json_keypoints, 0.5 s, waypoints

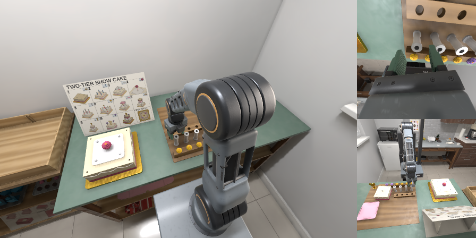R 404 22 117, 0 1 -100, 26 -97 -1, 54. Base. Camera 14 141 682, 63 -21 -75, -32 -95 0
{"arm": {"points": [404.1, 20.7, 236.8, 394.2, 57.7, 117.2, 413.1, -13.7, 116.4]}, "base": [0.0, 0.0, 0.000]}

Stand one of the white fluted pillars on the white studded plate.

{"arm": {"points": [405.5, 20.0, 202.4, 397.4, 51.0, 82.6, 412.6, -10.0, 82.3]}}
